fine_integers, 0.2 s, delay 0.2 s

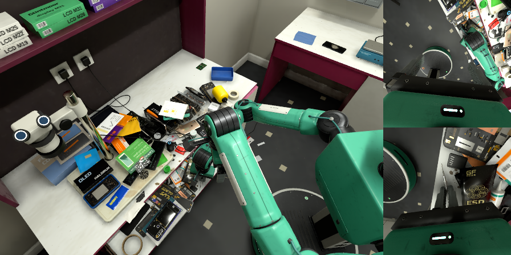R 599 -230 12, 0 0 -100, 93 -36 0, 7. L 569 -101 424, 0 0 -100, 0 -100 0, 110. Camera 663 243 1089, -3 -60 -80, -100 9 -3
59893,-22994,1205,-25862,-17791,44,733,56919,-10085,42412,-31396,-7,31,11000

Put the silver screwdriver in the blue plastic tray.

59875,-23000,3549,-25871,-17799,26,34,56902,-10088,42422,-31407,-8,15,11000
